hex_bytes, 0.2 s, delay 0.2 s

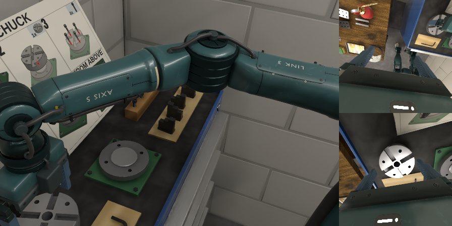R -185 490 339, 0 100 0, 37 0 93, 110. L -169 266 88, 0 100 0, 38 0 92, 110. Base. Camera 552, 4 63 78, 100 -6 0

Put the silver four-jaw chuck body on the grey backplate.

80C8158D280681C7FE000800800800800800800000800800800
